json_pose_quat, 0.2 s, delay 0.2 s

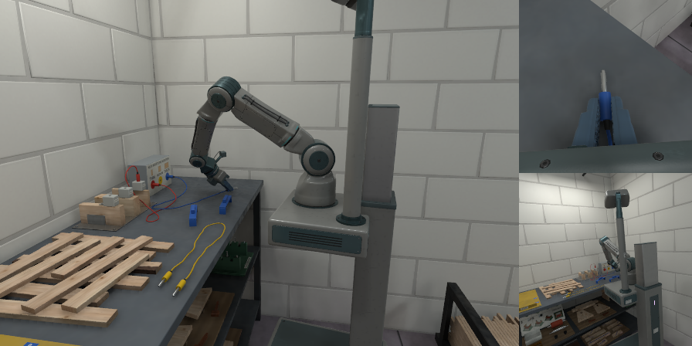R 488 -200 32, -32 -60 -73, -87 50 -2, 12. Base. Camera -122 1143 467, 32 -92 -24, -95 -32 0
{"arm": {"position": [0.488, -0.200, 0.032], "rotation": [0.310, 0.462, -0.809, 0.191], "gripper": 0.012}, "base": [0.000, 0.000, 0.000]}

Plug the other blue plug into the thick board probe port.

{"arm": {"position": [0.517, -0.158, 0.109], "rotation": [0.174, 0.390, -0.868, 0.252], "gripper": 0.000}}
